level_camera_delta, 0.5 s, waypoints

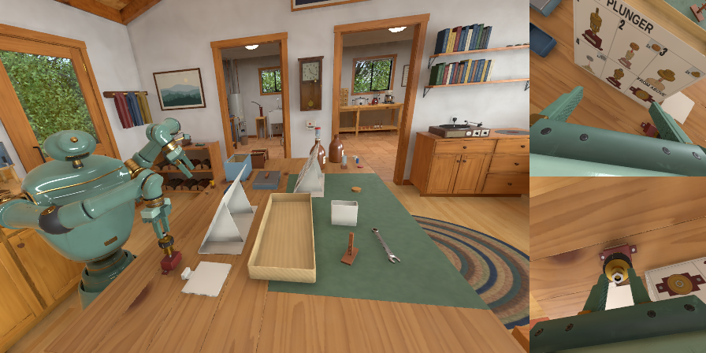R -429 472 719, 0 100 0, 18 0 98, 33. L -368 312 960, 46 88 10, 21 0 -98, 110. Base. Camera 630, -3 36 93, 100 8 0

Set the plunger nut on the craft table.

R500499500500634500500 L500500500
